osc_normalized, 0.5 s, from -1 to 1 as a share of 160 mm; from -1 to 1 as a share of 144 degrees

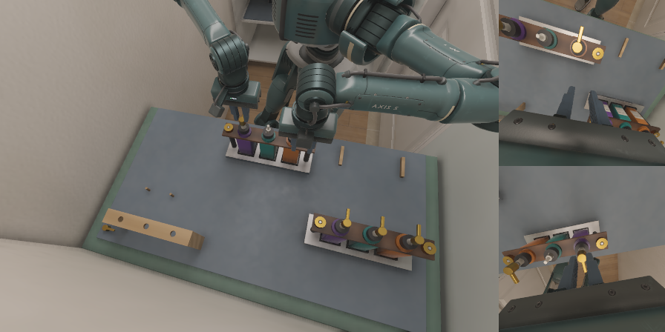R 413 113 219, 0 0 -100, 60 -80 0, 17. L 369 300 244, 0 0 -100, -60 80 0, 27. Base. Camera 608 463 783, -19 -36 -91, -77 64 -9

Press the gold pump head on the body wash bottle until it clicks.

[0.003, 0.001, -0.002, 0.000, 0.000, 0.003, 0.26, 0.000, 0.000, 0.000, 0.000, 0.000, 0.000, 0.51, 0.000, 0.000, 0.000]
